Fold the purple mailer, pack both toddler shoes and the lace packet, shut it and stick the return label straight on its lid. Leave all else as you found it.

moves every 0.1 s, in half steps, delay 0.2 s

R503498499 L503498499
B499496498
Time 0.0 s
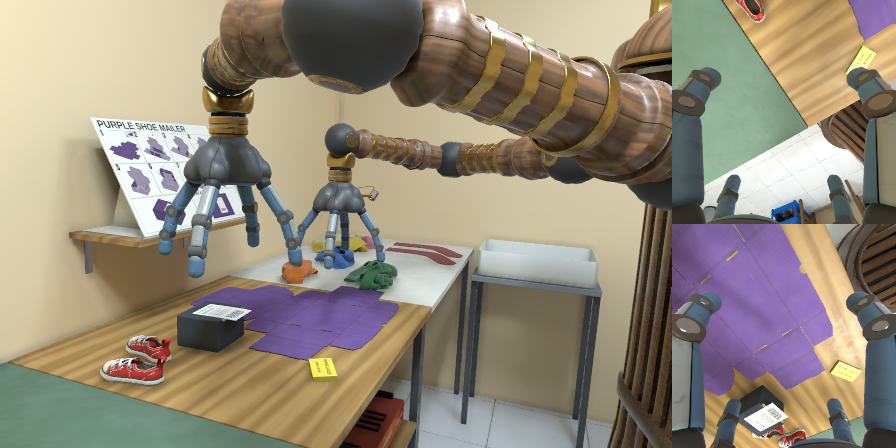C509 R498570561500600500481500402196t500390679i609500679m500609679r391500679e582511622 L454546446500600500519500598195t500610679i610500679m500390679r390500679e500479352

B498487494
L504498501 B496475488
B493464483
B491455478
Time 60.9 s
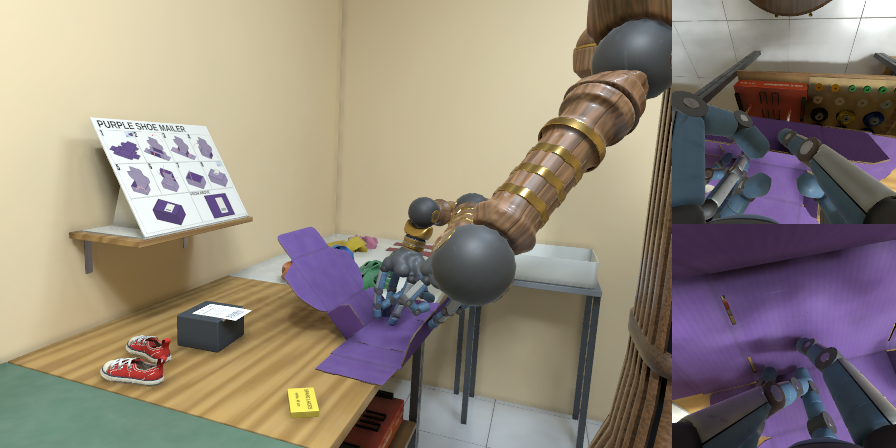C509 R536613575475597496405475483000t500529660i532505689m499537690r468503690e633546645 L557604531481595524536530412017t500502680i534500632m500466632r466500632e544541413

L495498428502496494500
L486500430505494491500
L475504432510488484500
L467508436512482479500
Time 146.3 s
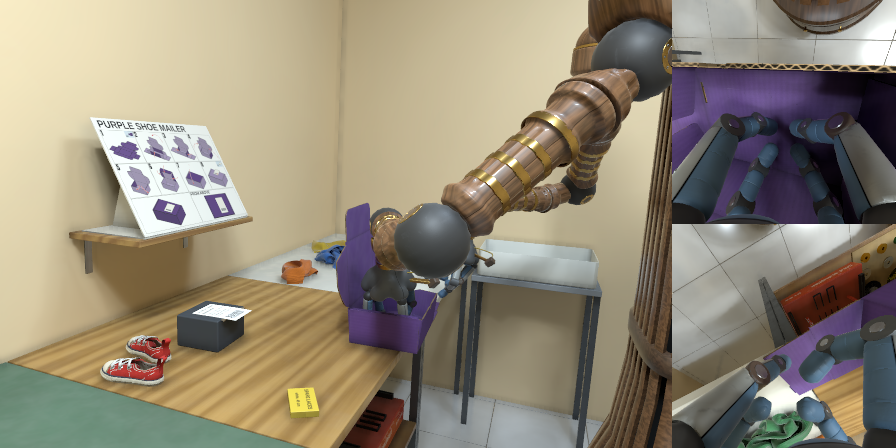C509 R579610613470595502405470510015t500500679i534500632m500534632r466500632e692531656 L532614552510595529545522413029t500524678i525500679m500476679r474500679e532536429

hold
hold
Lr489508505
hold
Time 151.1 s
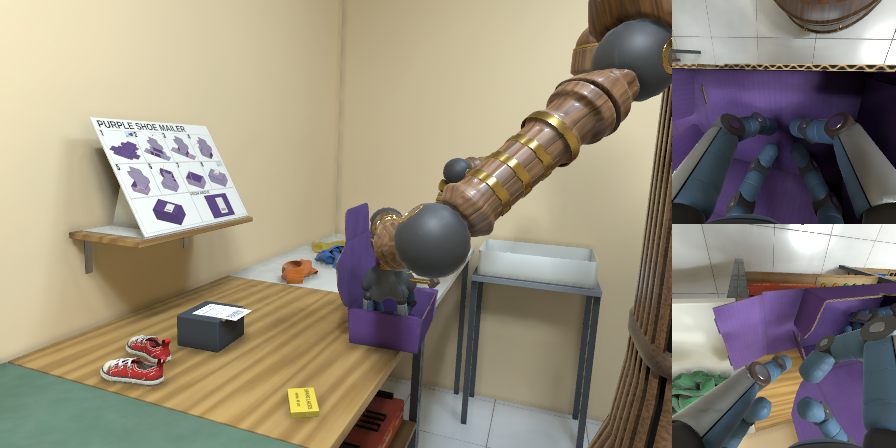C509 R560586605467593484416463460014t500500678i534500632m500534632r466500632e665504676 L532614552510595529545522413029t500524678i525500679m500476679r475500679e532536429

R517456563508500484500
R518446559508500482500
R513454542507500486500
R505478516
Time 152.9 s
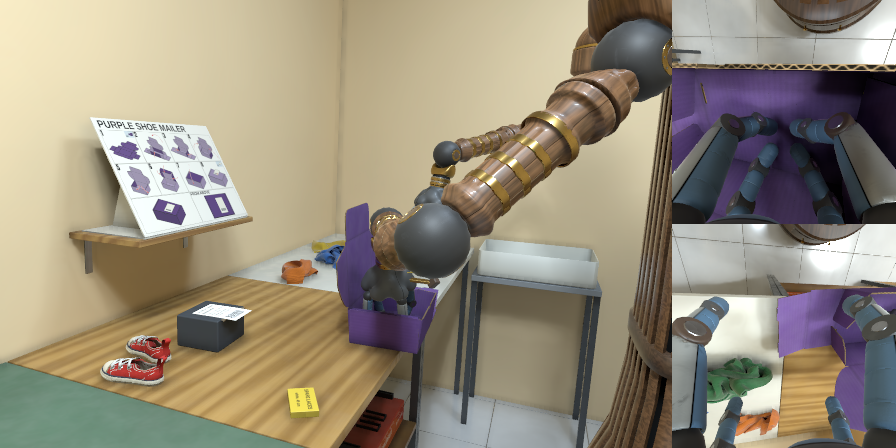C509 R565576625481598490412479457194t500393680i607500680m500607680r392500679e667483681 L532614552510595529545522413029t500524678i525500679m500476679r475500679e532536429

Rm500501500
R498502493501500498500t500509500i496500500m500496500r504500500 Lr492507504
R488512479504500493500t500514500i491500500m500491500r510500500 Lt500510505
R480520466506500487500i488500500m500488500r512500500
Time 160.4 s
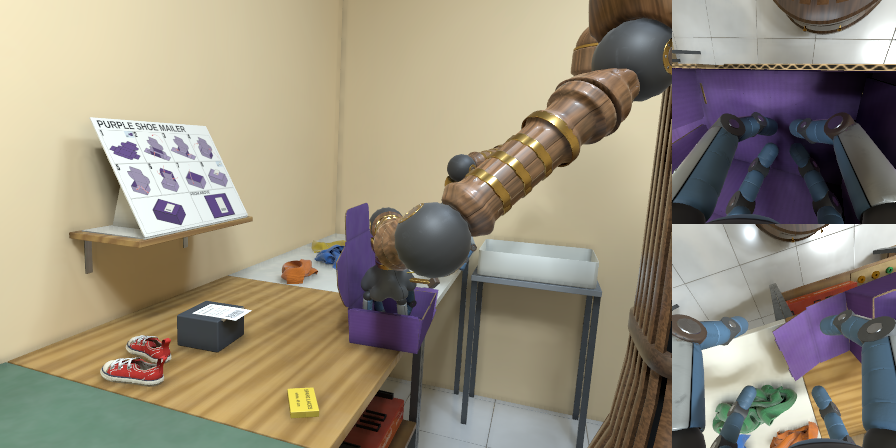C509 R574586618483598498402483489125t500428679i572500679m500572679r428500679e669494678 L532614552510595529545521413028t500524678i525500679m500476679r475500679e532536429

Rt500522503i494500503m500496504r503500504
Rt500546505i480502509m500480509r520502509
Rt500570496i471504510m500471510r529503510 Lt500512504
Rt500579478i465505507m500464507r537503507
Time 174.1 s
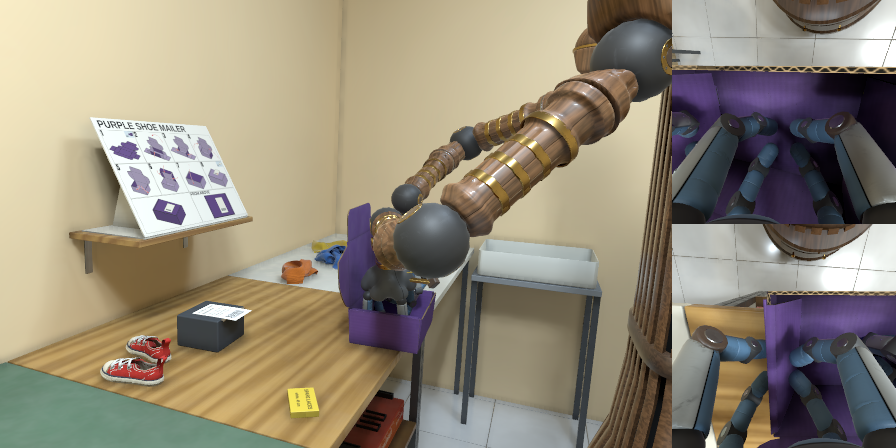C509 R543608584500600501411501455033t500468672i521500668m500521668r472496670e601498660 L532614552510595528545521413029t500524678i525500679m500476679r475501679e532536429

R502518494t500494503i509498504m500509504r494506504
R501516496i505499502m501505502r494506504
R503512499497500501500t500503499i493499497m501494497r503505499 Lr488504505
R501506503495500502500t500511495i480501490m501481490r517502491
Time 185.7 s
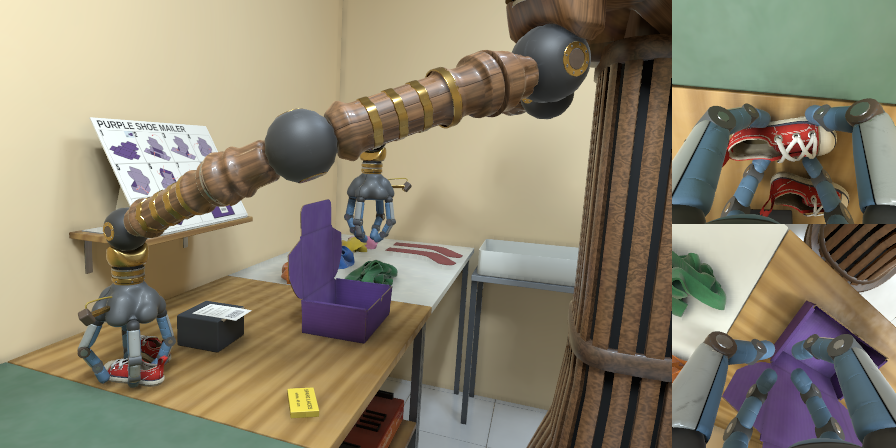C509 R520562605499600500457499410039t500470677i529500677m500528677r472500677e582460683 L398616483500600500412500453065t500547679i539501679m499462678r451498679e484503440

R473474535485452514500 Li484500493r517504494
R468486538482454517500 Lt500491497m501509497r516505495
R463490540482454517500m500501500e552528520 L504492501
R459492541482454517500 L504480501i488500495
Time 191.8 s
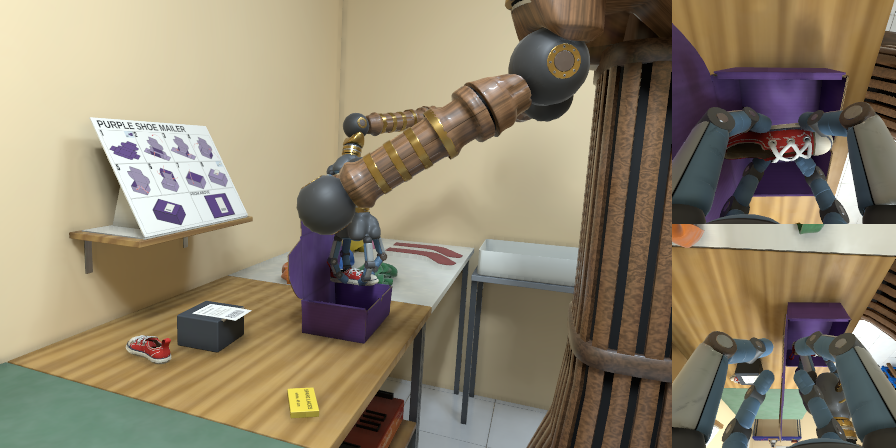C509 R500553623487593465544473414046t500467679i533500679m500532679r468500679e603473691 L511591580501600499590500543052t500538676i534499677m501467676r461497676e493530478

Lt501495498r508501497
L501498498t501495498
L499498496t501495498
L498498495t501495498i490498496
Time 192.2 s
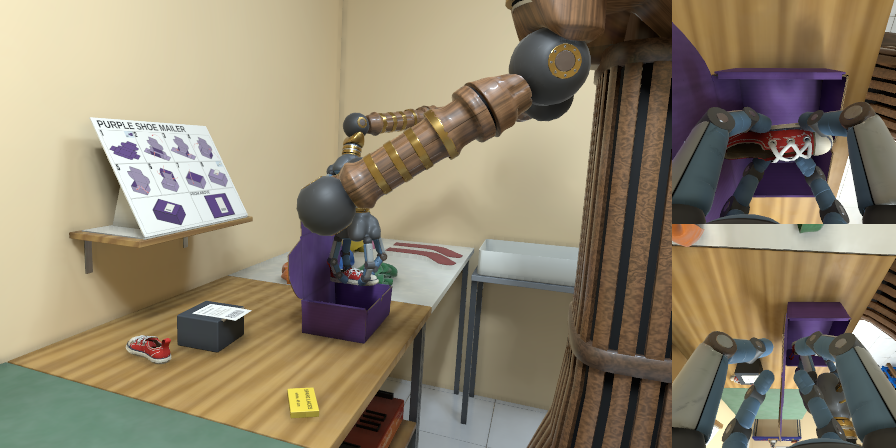C509 R500553622487593465544473414046t500467679i533500679m500532679r468500679e603473691 L511591580501600500591499542052t500538676i534499677m501467676r461497676e493530478

Lt501496498
Lt501496498
Lt501496498
L503502497t501495499
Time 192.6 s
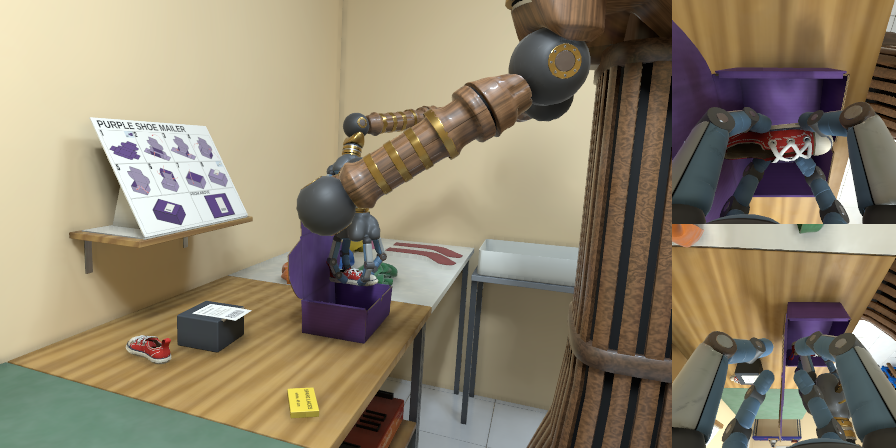C509 R500553622487593465544473414046t500467679i533500679m500532679r468500679e603473691 L511591580501600500591499542052t500539676i534498677m501467676r461497676e493530477

L506524496t501495499
L508546496t501495499m502508497
L505556498499502502500t501495498
L503558497t501495498e513516500
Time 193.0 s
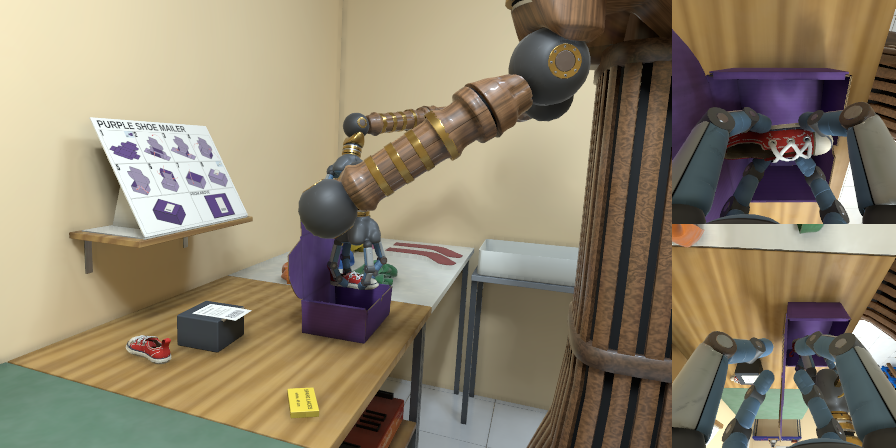C509 R500553622487593465544473414046t500467679i533500679m500532679r468500679e603473691 L511595580501600500591499542052t500539676i534498677m501467676r461497676e494532477

L501560496500500500500t501495498e511514498
L501556498t501496498e513516498
L501546498t501496498e511516499
L501534496t501497499i492499497m501506498r506501498e509512499
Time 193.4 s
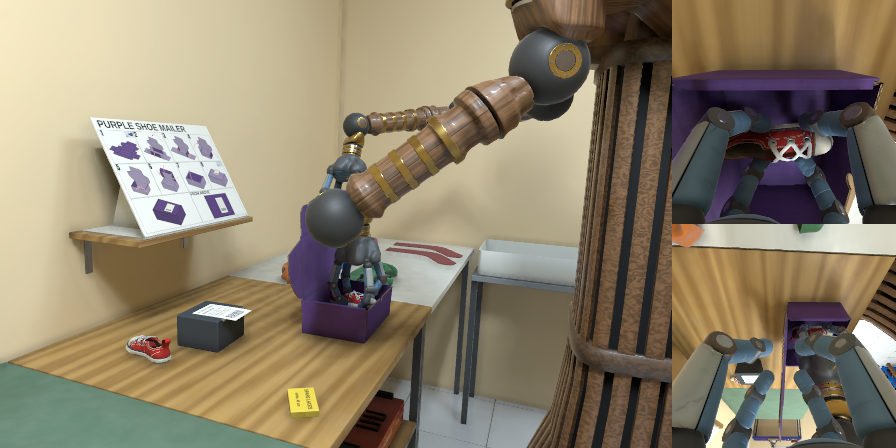C509 R500553622487593465544473414046t500467679i533500679m500532679r468500679e603473691 L512609580500600499591500541052t500538676i534498677m501467676r461497676e497536477

L501516498t500499500i497499499m500502499r502500499
Lt500501500i501500500m500499500r499500500
Lt500501500i501500500r499500500
Lt500502500i502500500m501498500r499500500
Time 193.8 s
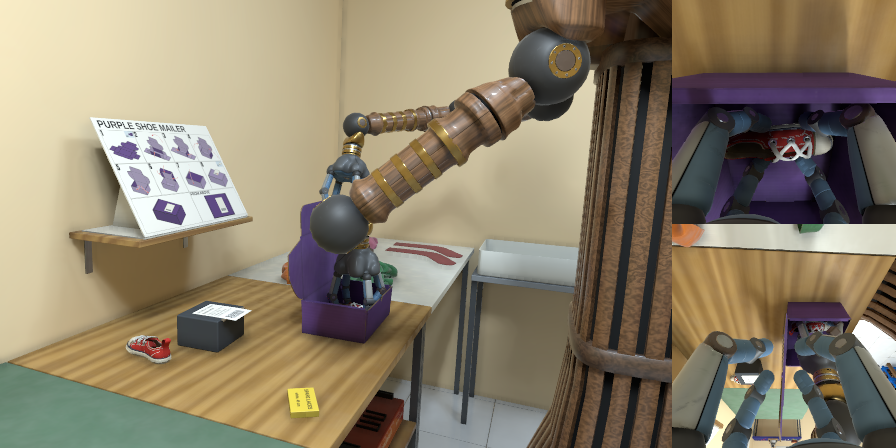C509 R500553622487593465544473414046t500467679i533500679m500532679r468500679e603473691 L512615580500600500591500541055t500540677i535499677m500465677r460496676e499539476

Lt500502500i502499500m501498500r498501500
Lt500506500i508499500m501492500r494502500
Lt500512502i517500501m500482502r486504502
Lt500514502i517500501m500482502r484504502
Lt500507501i510501501m499489501r491502502
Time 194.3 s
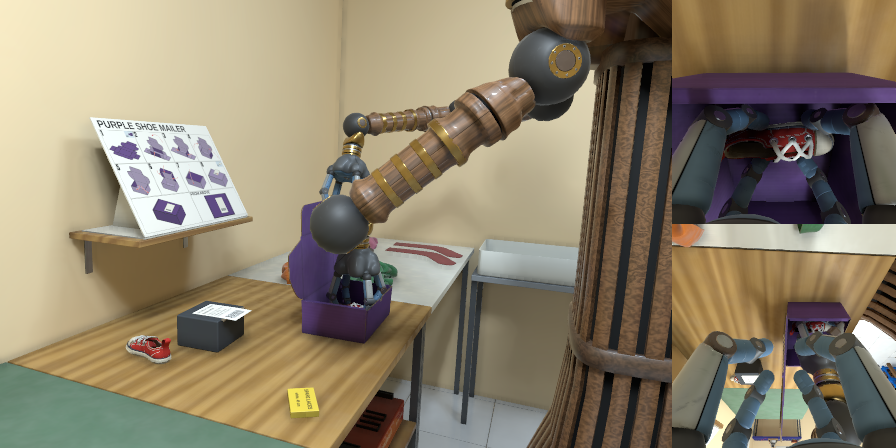C509 R500553622487593465544473414046t500467679i533500679m500532679r468500679e603473691 L512615580500600500591500541064t500545677i540499677m501461677r456497676e499539476

Lt500501500r499501501
Lt500498500r503500500
Lm500501501r503500501
hold
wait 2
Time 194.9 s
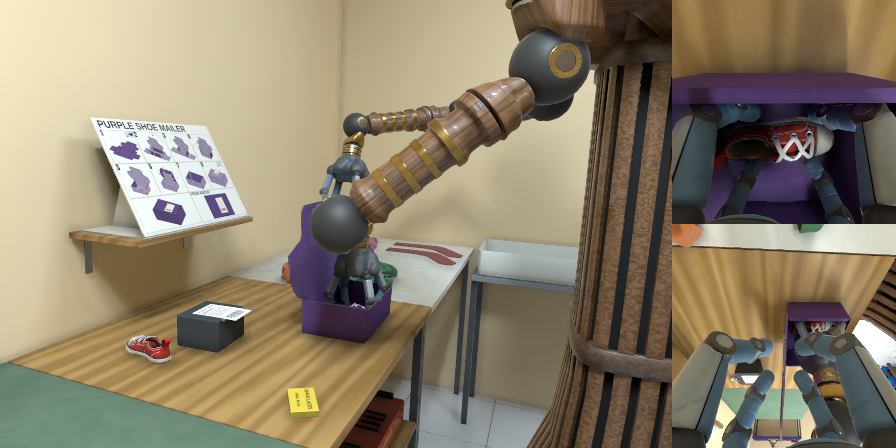C509 R500553622487593465544473414046t500467679i533500679m500532679r468500679e603473691 L512615580500600500591500541086t500553678i553500678m500448679r447500679e499539476

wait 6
L501496498
L501484498
L501470496
L501466496
L501460498t500503501i503500501m500496500r497500500
L502434494t500509501i509500501m500491500r491500500e480476502
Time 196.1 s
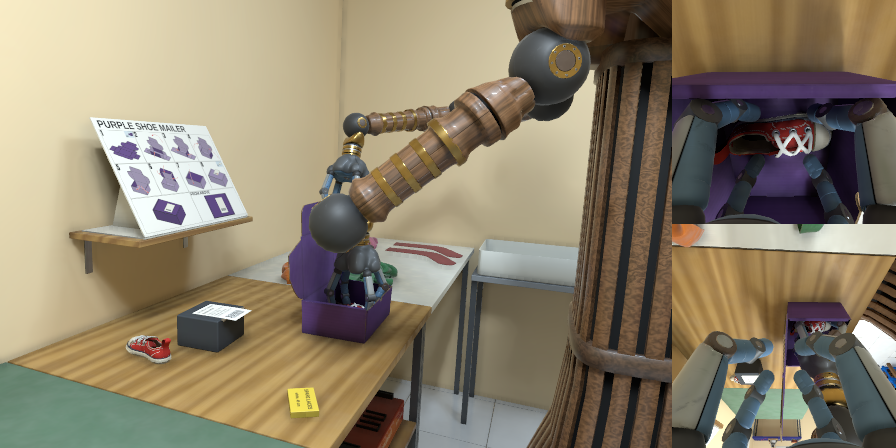C509 R500553622487593465544473414046t500467679i533500679m500532679r468500679e603473691 L512612579500600500591500541086t500553678i553500678m500448679r447500679e498538476

L505410485t500514500i514500500m500486499r486500499e474466495
L504414457t500513500i513500500m500487500r487500500e478472471
L501432430500502500500e485482444
L486460411500504500500t500503500e494488420
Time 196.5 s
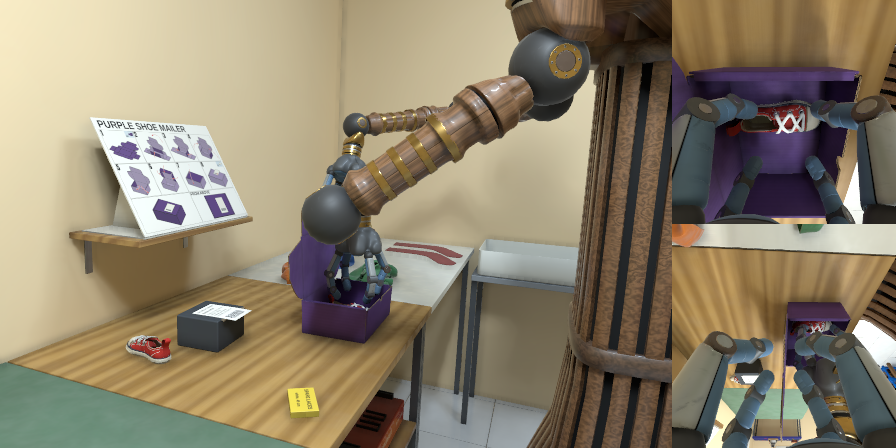C509 R500553623487593465544473414046t500467679i533500679m500532679r468500679e603473691 L512598578500600500591500541101t500561679i560500679m500440679r440500679e495533475

L475486399499504497500m500498500e503490406
L470498395497504497500e507490399
L469498394498506499500e512486398
L468498396498506499500e517480396
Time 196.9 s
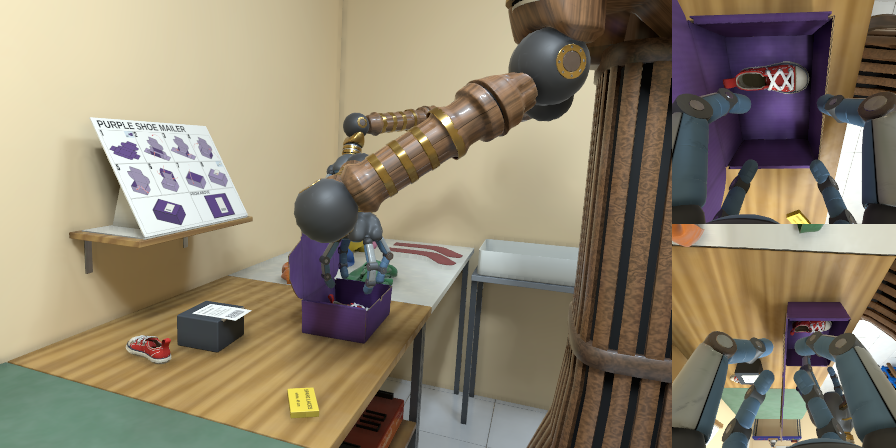C509 R500553622487593465544473414046t500467679i533500679m500532679r468500679e603473691 L509588560500600501592500539117t500569679i568500679m500432679r432500679e493530457

L468498396498506499500e522478398
L469498394498506499500e526474399
L469498394498504499500e530470400
L463498399498504499500e534468408
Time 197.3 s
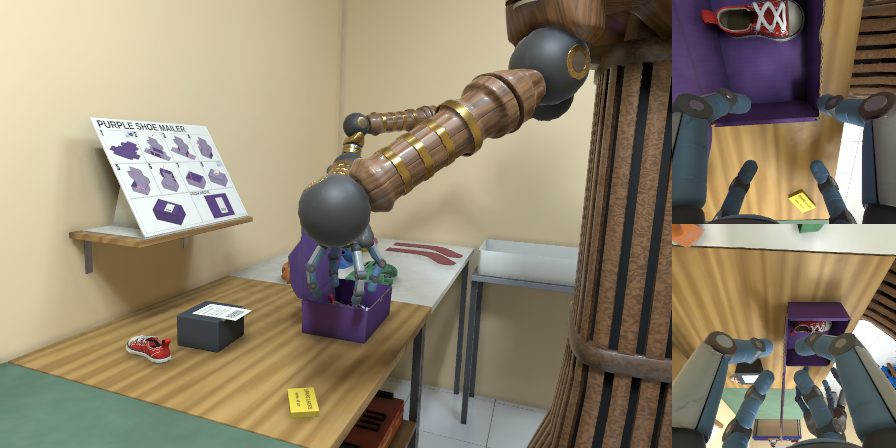C509 R500553622487593465544473414046t500467679i533500679m500532679r468500679e603473691 L502588537500600501594500535118t500569679i568500679m500431679r432500679e498526433

L457498403498506499500e534468419
L438498422498506499500e521466439
L420500443498506499500e505466466
L405500470498506499500e487472494
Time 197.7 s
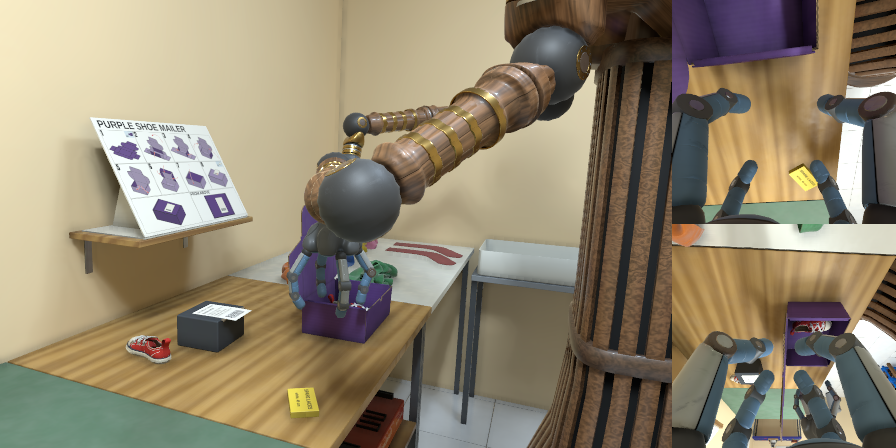C509 R500553622487593465544473414046t500467679i533500679m500532679r468500679e603473691 L494587515500600501595500531118t500569679i568500679m500431679r432500679e506519411

L396500488500506500500e473476516
L396502496499504502500e468478525
L396500496499504502500e469482529
L396500496499506502500e467482533
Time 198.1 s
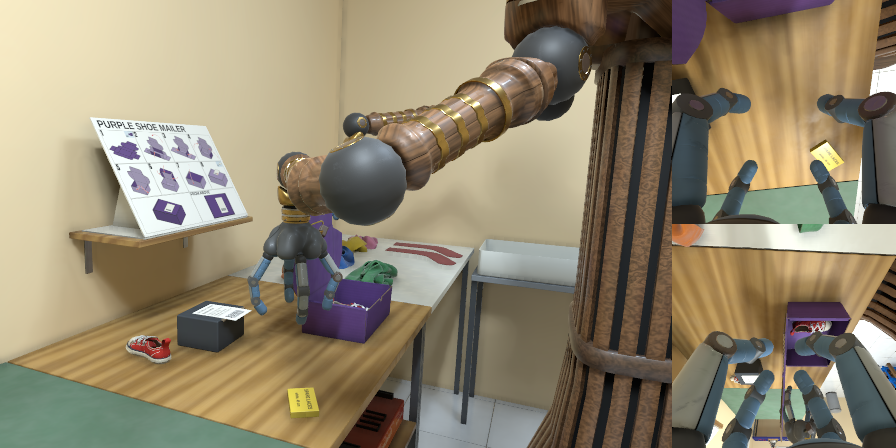C509 R500553622487593465544473414046t500467679i533500679m500532679r468500679e603473691 L473588507501600500597499526118t500569679i568500679m500431679r432500679e505513407

L396500496501506503500e466480537
L397502499501506503500e467484541
L398504497499506504500e467488546
L398510497499506504500e465486552
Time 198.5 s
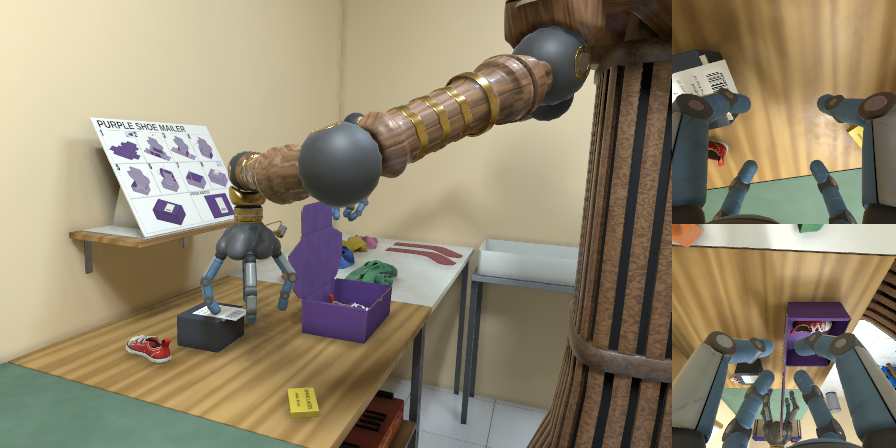C509 R500553622487593465544474414046t500467679i533500679m500532679r468500679e603473691 L446588505502600500598498521118t500569679i568500679m500431679r432500679e496507416

L395512498501504503500e466486556
L398514497501504503500e468492563
L406514497501506504500e469492566
L444508498e481496544
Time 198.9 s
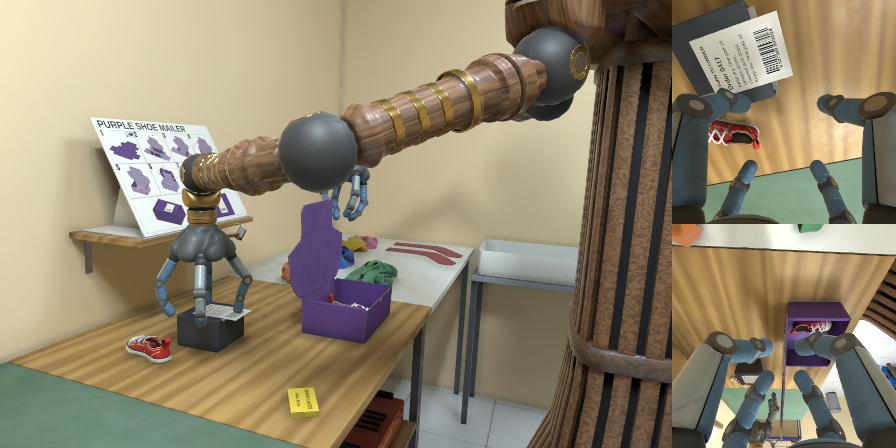C509 R500553622487593465544474414046t500467679i533500679m500532679r468500679e603473691 L422591505502600500599498517118t500569679i568500679m500431679r432500679e488504428

hold
L503498499
hold
hold
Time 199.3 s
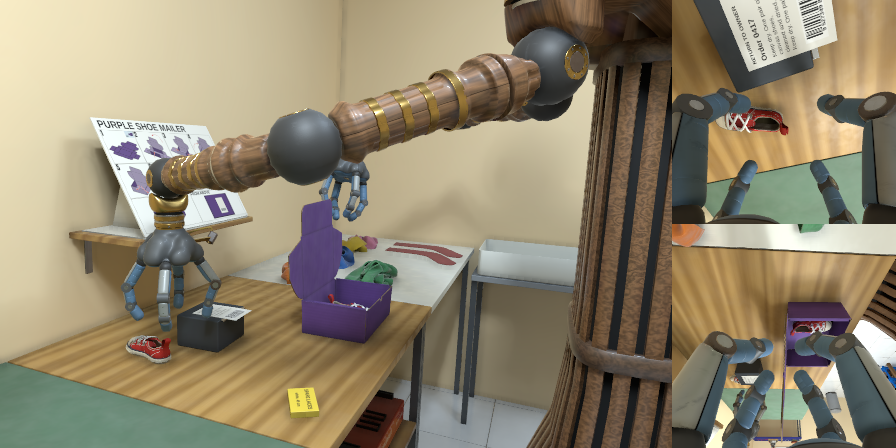C509 R500553622487593465544473414046t500467679i533500679m500532679r468500679e603473691 L412593505501600500599499515118t500569679i568500679m500431679r432500679e486504433

hold
hold
L504500501
hold
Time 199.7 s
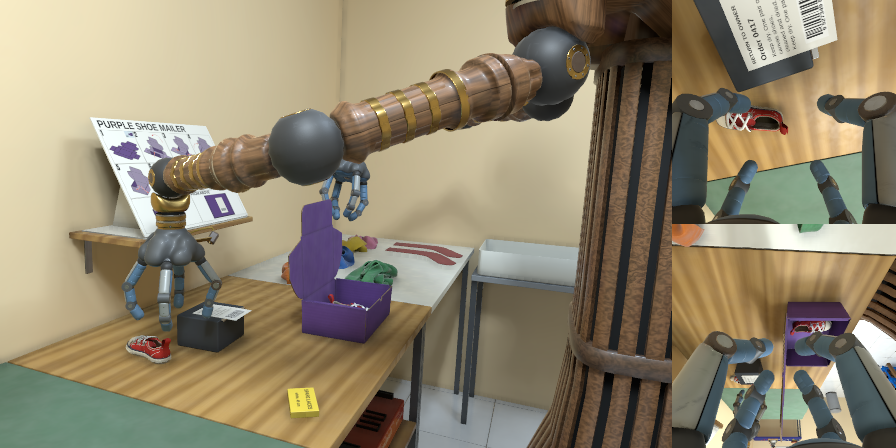C509 R500553622487593465544473414046t500467679i533500679m500532679r468500679e603473691 L411593505500600500599500515118t500569679i568500679m500431679r432500679e486504433

hold
hold
L487518508504500506500
L469538517506500513500
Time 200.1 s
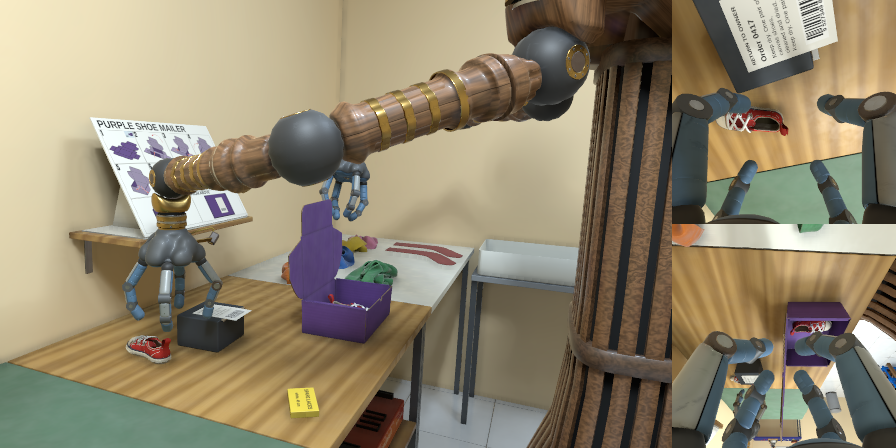C509 R500553622487593465544473414046t500467679i533500679m500532679r468500679e603473691 L412593505500600500599500515118t500569679i568500679m500431679r432500679e486504433

L463546521506500513500
L464544519505500510500
L464542517
L465540516
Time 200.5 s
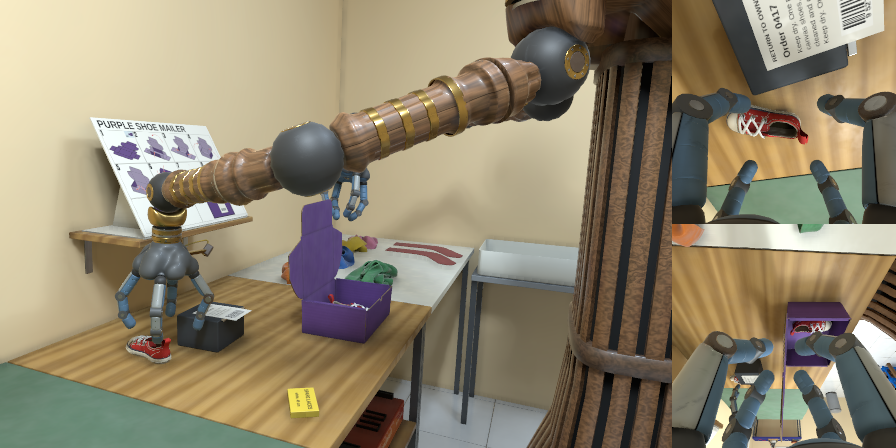C509 R500553622487593465544473414046t500467679i533500679m500532679r468500679e603473691 L405601509493600504599506515118t500569679i568500679m500431679r432500679e486508437

L470540513501500503500e490510560
L478542509t500497500i498500500m500503500r502500500e494510555
L487536506i495500499m500505499r505500499
L497528503t500498500i498500500m500502500r502500500
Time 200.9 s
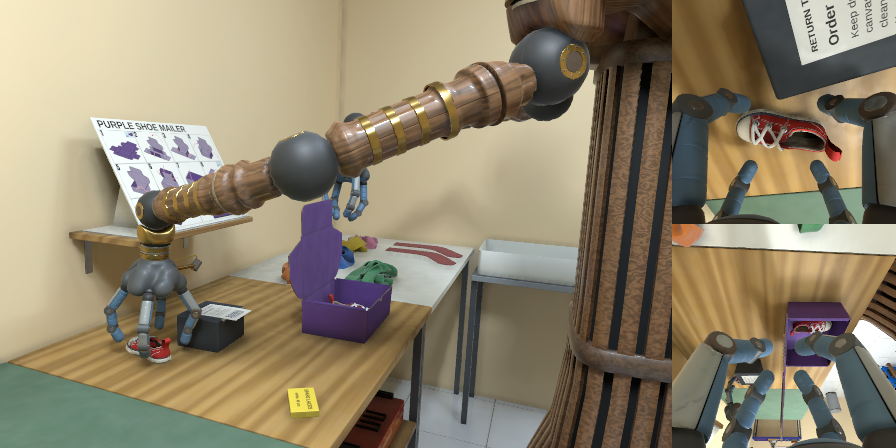C509 R500553622487593465544473414046t500467679i533500679m500532679r468500679e603473691 L397611512492600505599507515118t500569679i568500679m500431679r432500679e485511448

L500514500t500496499i494500499m500505499r506500499
Lt500499500i501500500m500499500r499500500
hold
Lt500498500i498500500m500502500r502501500
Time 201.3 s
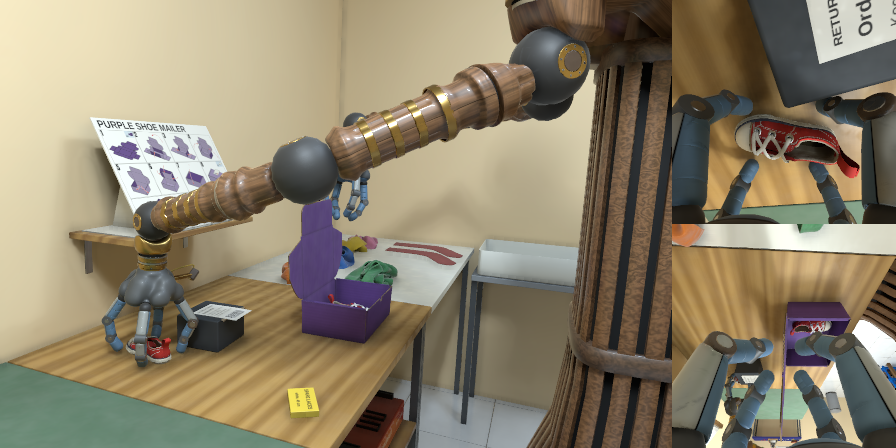C509 R500553622487593465544473414046t500467679i533500679m500532679r468500679e603473691 L396615512492600505599507515109t500565678i563500678m500436678r436500679e484513454

Lt500492500i491500500m500509500r508500500
Lt500488500i488500500m500512500r512500500
Lt500488500i488500500m500512500r512500500
Lt500488500i488500500m500512500r512500500
Lt500488500i489500500m500511500r511500500
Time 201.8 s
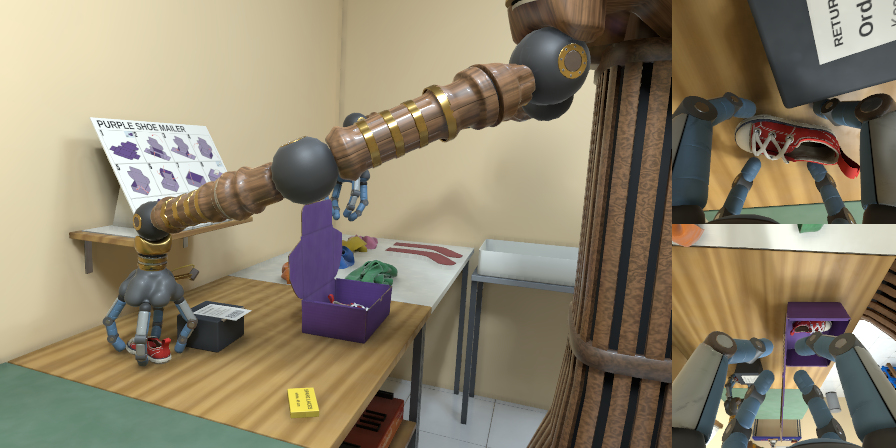C509 R500553622487593465544473414046t500467679i533500679m500532679r468500679e603473691 L396615513492600505599507515095t500558679i556500679m500443679r444500679e484513454

Lt500489500i489500500m500507500r511500500
Lt500489500i501500500m500497500r512500500
Lt500489500r512500500
Lt500498500i497499499m501503499r501500499
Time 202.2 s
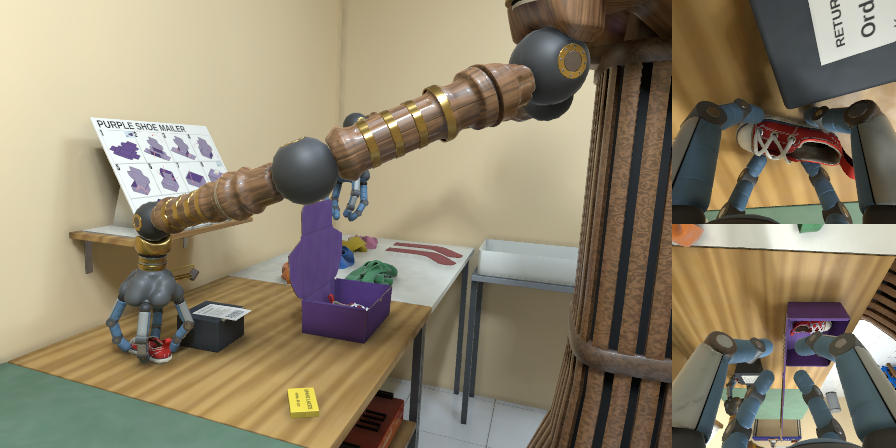C509 R500553622487593465544473414046t500467679i533500679m500532679r468500679e603473691 L395615513492600505599507515074t500545679i548501679m499451679r455500679e484513454

Lt500499498i487500497m501511497r506501497
Lt500495496i480500494m500519495r512501494
Lt500491496i478500493m500519494r517501493
Li481499493m502516495r515501494
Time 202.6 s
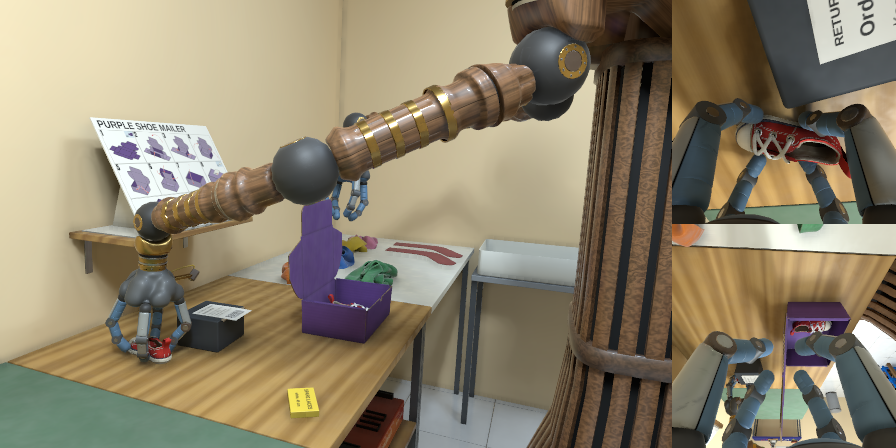C509 R500553622487593465544473414046t500467679i533500679m500532679r468500679e603473691 L395616512492600505599508515068t500539678i548500679m500452678r459499679e485513453

Li483498494m504513496r512503495
Li485498495m505512496r510505496
Lm506511496
Lr508506497
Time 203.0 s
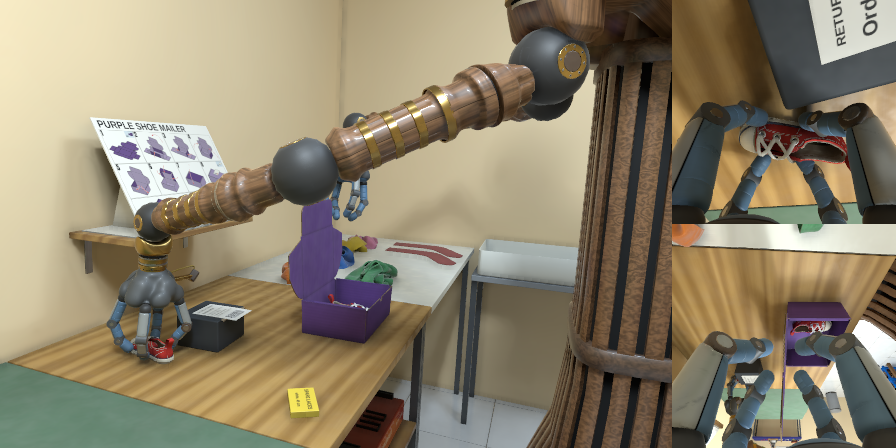C509 R500553622487593465544473414046t500467679i533500679m500532679r468500679e603473691 L395616512492600505599508515061t500538677i542501678m497458677r465498676e485514453

Li486499495
L503498499r507506497
Lt500492497
hold
Li487500496r506506498
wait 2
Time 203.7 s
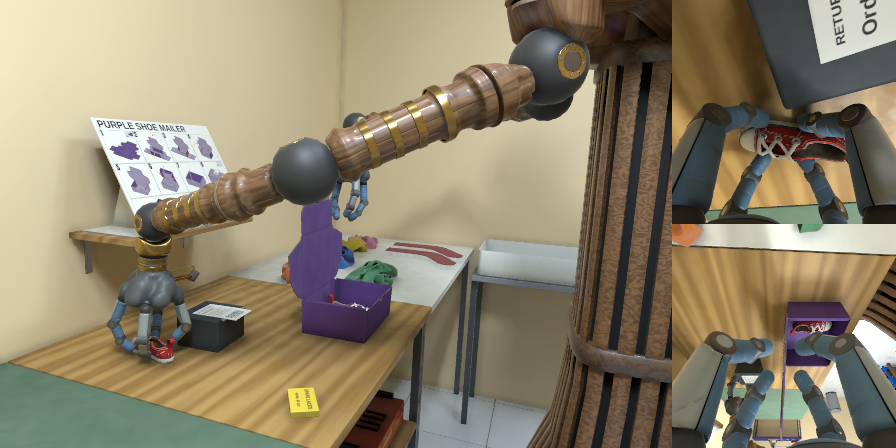C509 R500553622487593465544473414046t500467679i533500679m500532679r468500679e603473691 L395616512492600505599508515057t500536677i540502677m499460677r467500676e485514453

Lt500493497
L503496499
L508488496
L517478493m505508498
L537474485i488500496r504504499
L555478476m505507498e515500438
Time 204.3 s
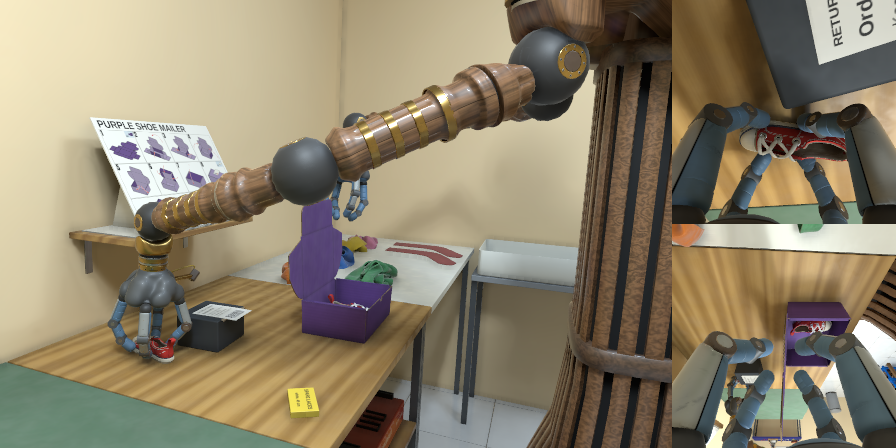C509 R500553622487593465544473414046t500467679i533500679m500532679r468500679e603473691 L396614512491600505599508515056t500536677i539502677m499461676r467502676e485513450

L560482474r504504498e519502437
L560482474e521504444
L563484475i489501496e523504446
L568484481t500494497i490504496e524504447
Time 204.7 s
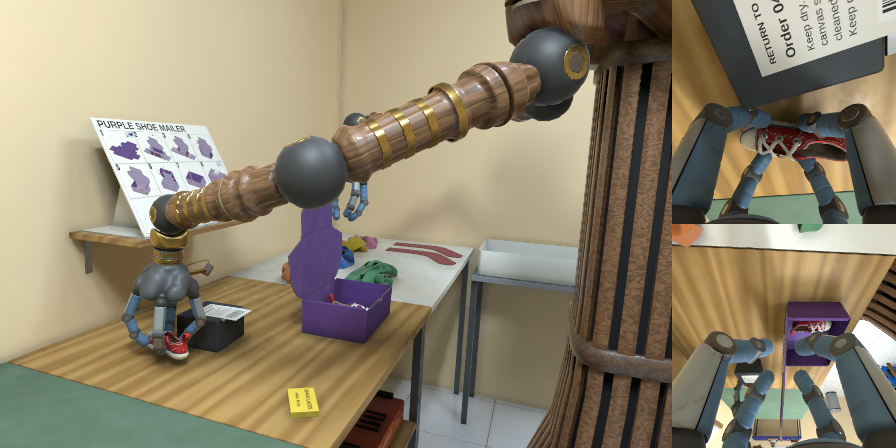C509 R500553622487593465544473414046t500467679i533500679m500532679r468500679e603473691 L407610507490599505598509516055t500535676i539499677m498461677r467502676e490513433

L564482480m506508497e524502453
L561482476m505507497e524500455
L560484474e525502458
L555484476e524502462
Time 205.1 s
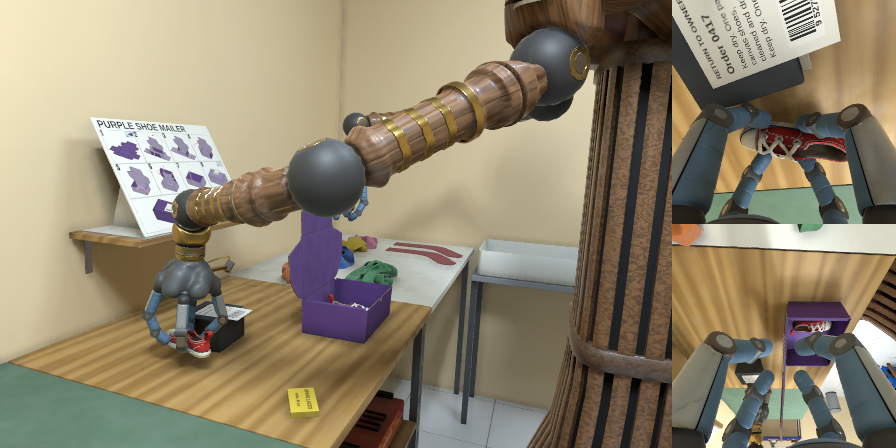C509 R500553622487593465544473414046t500467679i533500679m500532679r468500679e603473691 L419607503491599505598509515054t500535676i538503677m500462677r467502676e495514423

L534490486e513500481
L512496496
Lr505504498
hold
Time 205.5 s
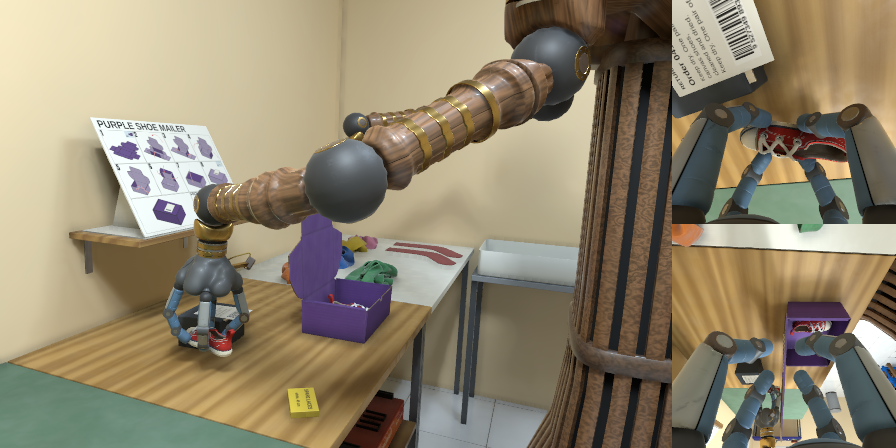C509 R500553622487593465544473414046t500467679i533500679m500532679r468500679e603473691 L430604498490599505598509515054t500536676i538504677m500462676r467502676e501514414

Lm504505497
hold
L503496499
L501494496m503505498
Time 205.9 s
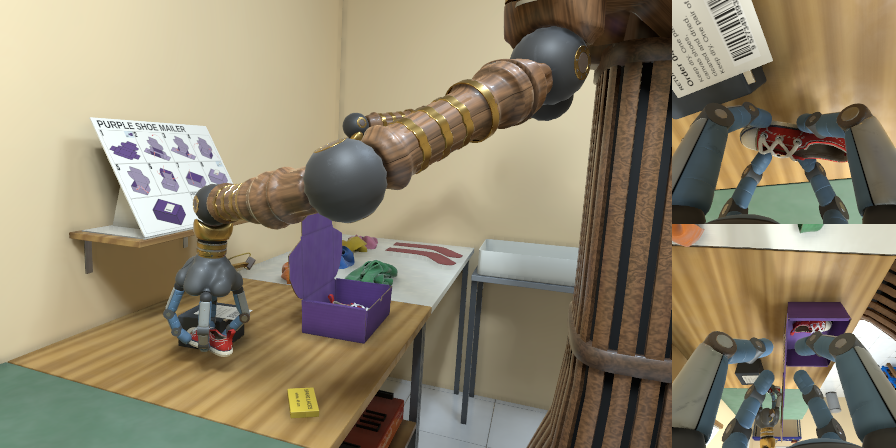C509 R500553622487593465544473414046t500467679i533500679m500532679r468500679e603473691 L430604498491600505599508515054t500536676i538504677m500462676r467502676e500514414

L501496498
hold
hold
hold
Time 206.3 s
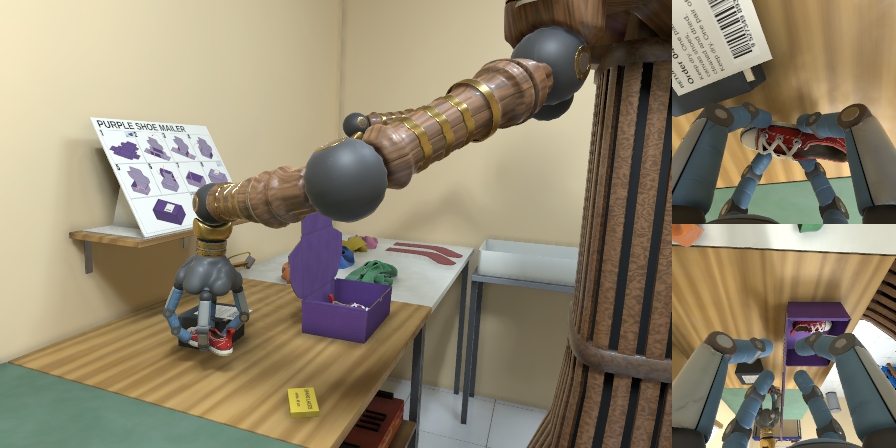C509 R500553622487593465544473414046t500467679i533500679m500532679r468500679e603473691 L430604498491600505599508515053t500535676i538504677m500463676r466502676e500514414

L515464499499514497500i489501495
L528430499495528496500m502504499e485456488
L532416500494532494500i490500496r506504498e480444489
L535420502494534492500m502505499e481448494
L541426503494536492500e482450496
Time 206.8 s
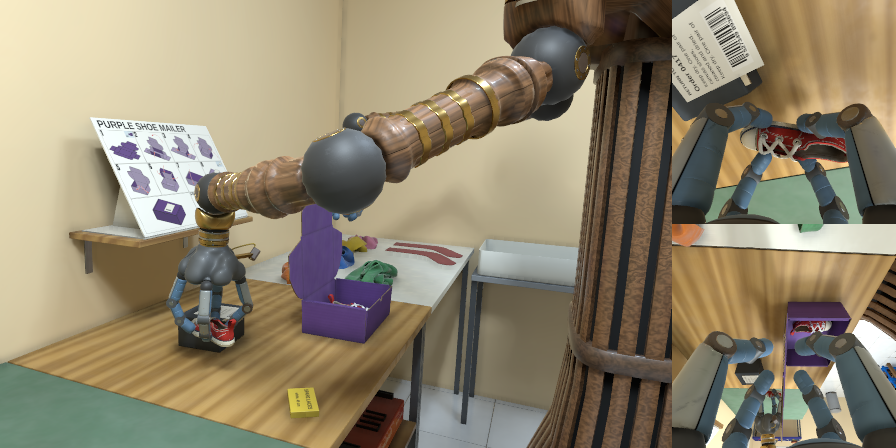C509 R500553622487593465544473414046t500467679i533500679m500532679r468500679e603473691 L434594498494600504600506501053t500535676i537505676m500462676r466502676e498506411

L549434504494538492500i492499497
L553454505496544494500r507504497
L557476507497548497500m502505498
L563494509499550497500e500486494
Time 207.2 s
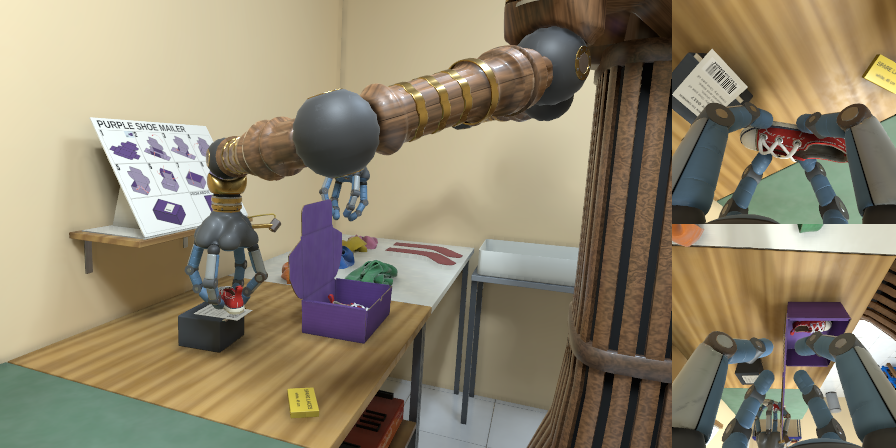C509 R500553622487593465544473414046t500467679i533500679m500532679r468500679e603473691 L444579499499600501596501473053t500535676i537504676m499463676r466502677e497497408

L566506510499550497500e503492492
L568510511500550500500e504498495
L570514511500550500500e504500493
L571514509501550498500e501498498
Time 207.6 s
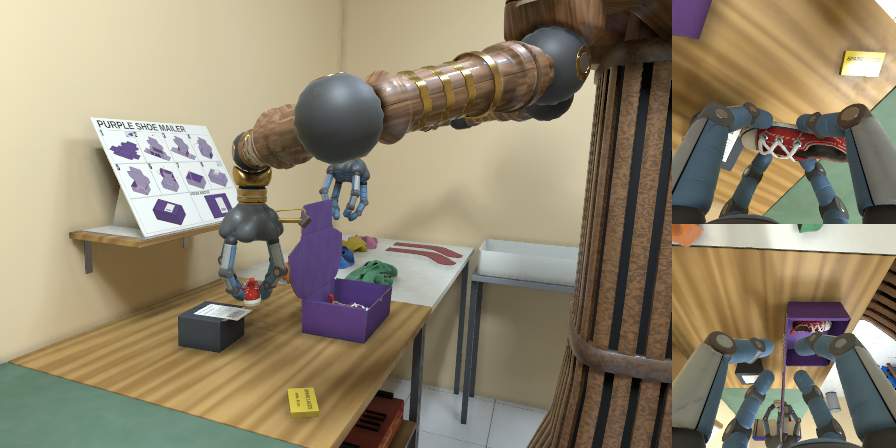C509 R500553622487593465544473414046t500467679i533500679m500532679r468500679e603473691 L456578501500600500581500442053t500535676i537504676m499463676r466502677e498495406

L571514509499550497500e497496501
L570514511501550498500t499494498e496496505
L571514514501550498500t499494498
L569514515500550500500t499494498r508504497
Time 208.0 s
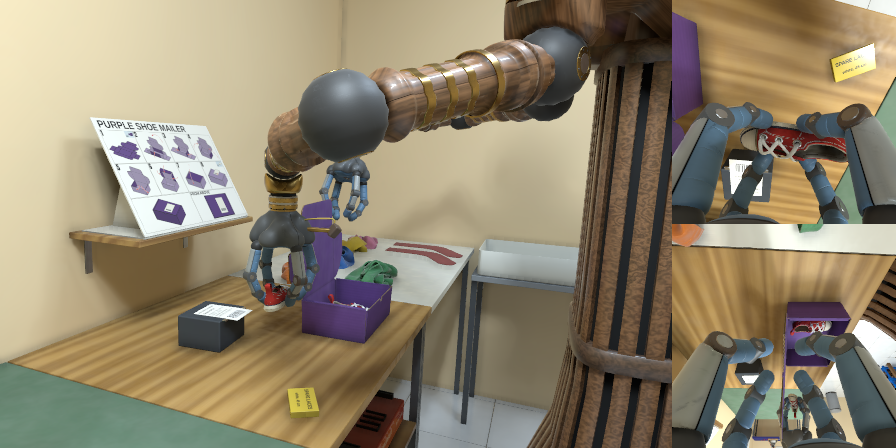C509 R500553622487593465544473414046t500467679i533500679m500532679r468500679e603473691 L471582503500600500553500415053t500535676i537504676m499463676r466502677e499494404

L563512519500550500500t499494497i493499497
L556510528501548498500t499494497m502505498
L549506536501548498500t499494497
L541504546498550499500t499494498
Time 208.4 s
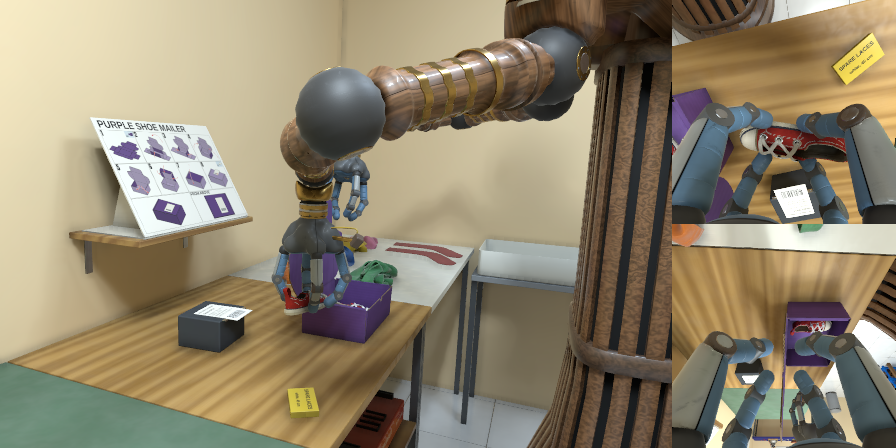C509 R500553622487593465544473414046t500467679i533500679m500532679r468500679e603473691 L487585508499600500511500401053t500535676i537504676m499463676r466502677e496494407

L535502558500550500500t499494498i493499498e457492570
L528500567500550500500t499494498r508504496e454488577
L524500572500550500500t499494497
L523498574501550498500t499494497
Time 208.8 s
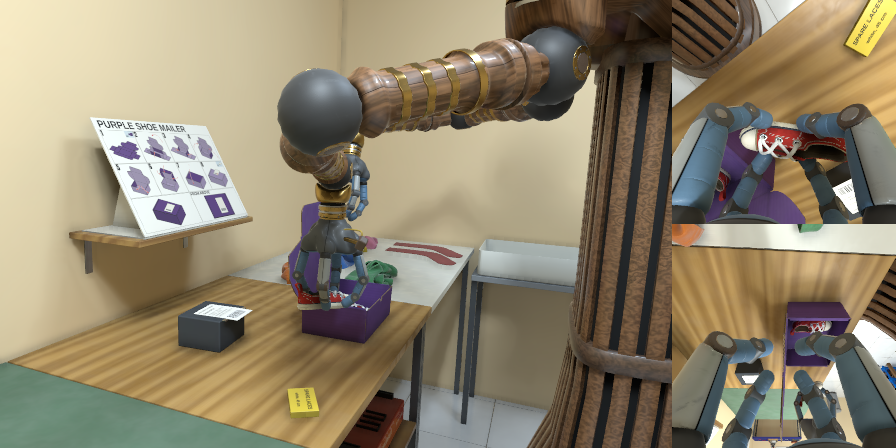C509 R500553622487593465544473414046t500467679i533500679m500532679r468500679e603473691 L496587519500600500472500404053t500535676i537504676m499463676r466502677e488492421

L522498573501550498500t499494497
L520498572502548501500t499494498
L520498572502548501500t499494498e475490586
L520496572502550501500
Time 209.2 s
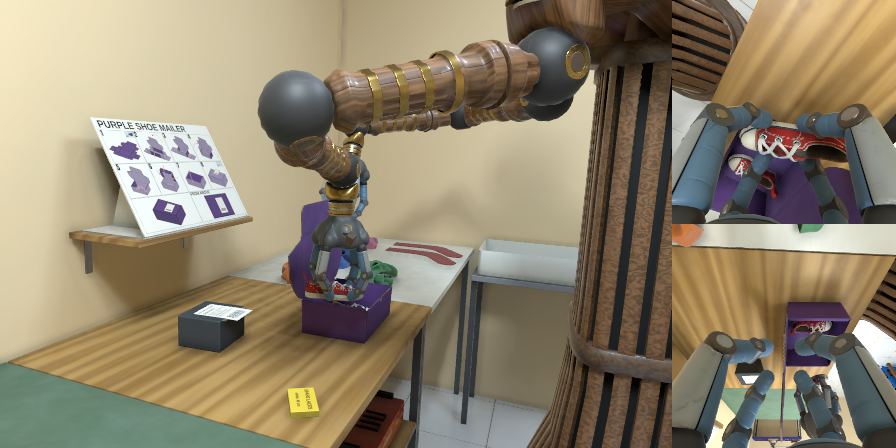C509 R500553622487593465544473414046t500467679i533500679m500532679r468500679e603473691 L500587534500600499441500419053t500535676i537504676m499463676r467502676e481491435

L520500572502548501500
L519514574502538501500
L516524571502526501500
L509516541500512500500
